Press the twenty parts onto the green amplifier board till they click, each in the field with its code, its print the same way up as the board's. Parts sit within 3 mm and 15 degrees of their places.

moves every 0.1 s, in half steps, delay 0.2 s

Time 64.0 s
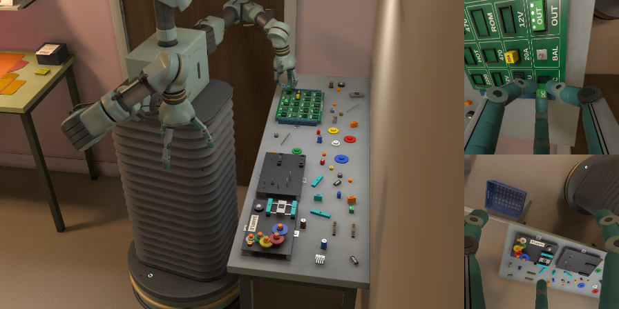C536 R458712548500600500538500592142t500418647i571541647m429541647e398689539 L549780747517598496404516475013t500515646i513493646m488493646e500715808

hold
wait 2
L498498498
hold
hold
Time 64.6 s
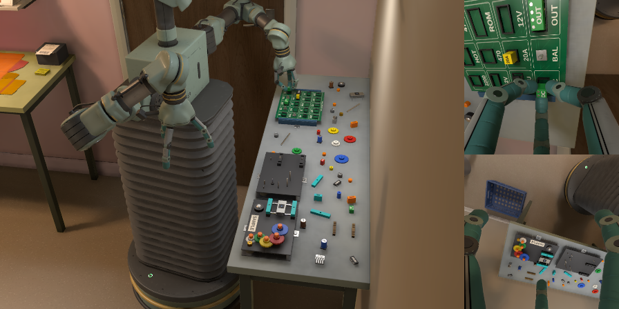C536 R458712548500600500538500592142t500418647i571541647m429541647e398689539 L549780747517598496404516475013t500515646i513493646m488493646e501715808

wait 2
L500502500502496502500
L500506498502494504500
L500508498502494504500
L498506500
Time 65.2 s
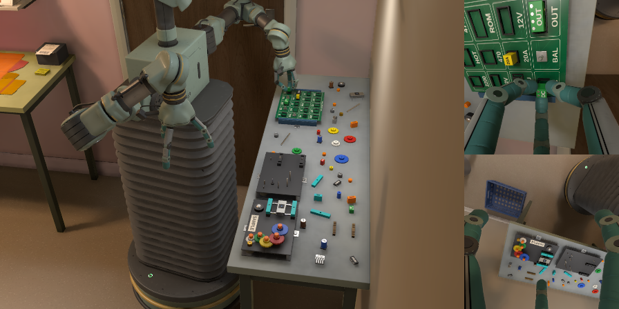C536 R458712548500600500538500592142t500418647i571541647m429541647e398689539 L549780747517598497405516475013t500515646i513493646m488493646e501715808

L498504500
L498502500
L498504500
hold
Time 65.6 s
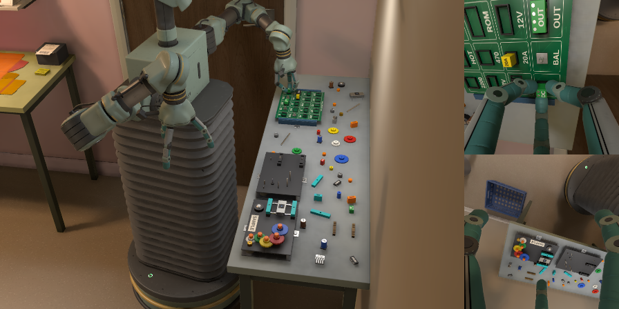C536 R458712548500600500538500592142t500418647i571541647m429541647e398689539 L549782747515599498405514472013t500515646i513493646m488493646e503715807

hold
L498500500
hold
Lt500496498i496504498m503502498
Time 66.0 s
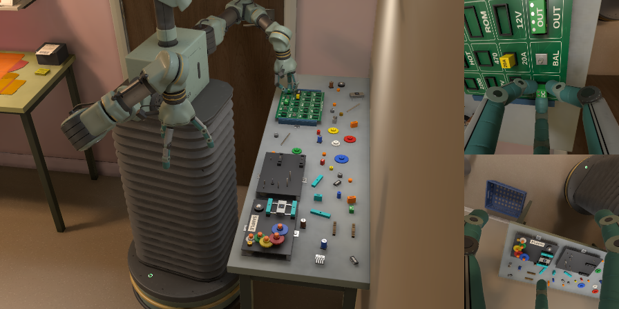C536 R458712548500600500538500592142t500418647i571541647m429541647e398689539 L549783747515599498405514472013t500515646i513493646m488493646e503715807

hold
hold
Lt500498499i498502499m502501499
Lt500499500i499500500m501500500
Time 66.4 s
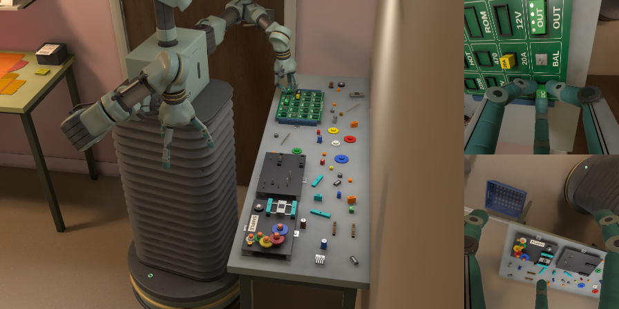C536 R458712548500600500538500592142t500418647i571541647m429541647e398689539 L549783747515599498405514472014t500515646i513493647m487493646e503715807

Lt500501500i501499500m499499500
Lt500503500i502499500m498499500
Lm498499500
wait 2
Li501500500
L498492502
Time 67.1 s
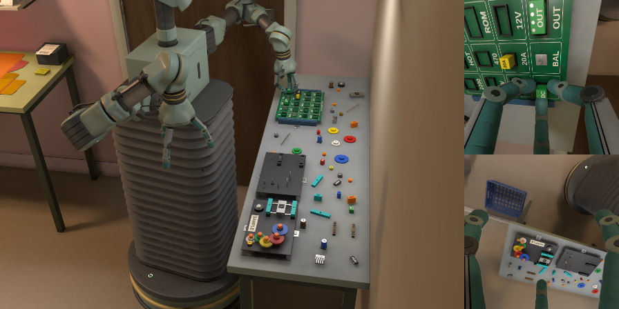C536 R458712548500600500538500592142t500418647i571541647m429541647e398689539 L549783747515599498405514472019t500518646i515491647m485491646e503715807

L498482502
L498474502t500499499i496502498m502501499
L498470500t500495498i492504496m506504497
L500474500500500502500t500496501i496502500m503502501
L500480500502500506500t500498501m502501501
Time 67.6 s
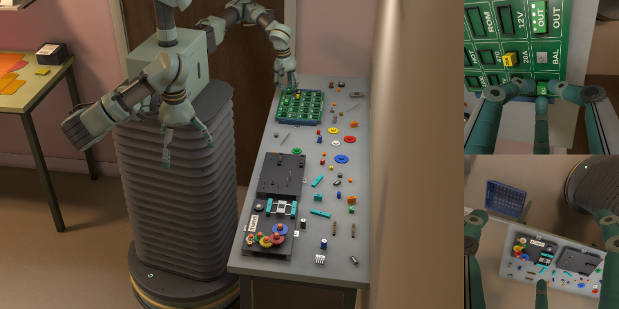C536 R458712548500600500538500592142t500418647i571541647m429541647e398689539 L549780747515599498405514472018t500517646i514492646m486492646e503715807

L500486500501500510500t500498502i500500502m501501502
L500490500501500514500t500496500i497502500m504502500
L502494502501500514500t500495500i496502500
L502498502501500514500t500495500i496502500m505503500
